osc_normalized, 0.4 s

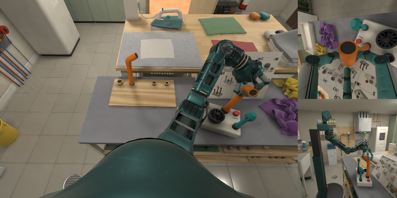R 474 -443 1082, -7 -55 -83, 45 73 -52, 50, tips 0 -33 152, 30 17 152, -28 16 152. Base. Camera 100 1 1555, 55 0 -84, 1 -100 0

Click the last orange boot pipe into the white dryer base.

[0.042, 0.207, 0.249, -0.003, -0.003, 0.030, 0.18, 0.000, -0.032, -0.005, 0.021, 0.012, -0.004, -0.022, 0.012, -0.005, 0.000, 0.000, 0.000]
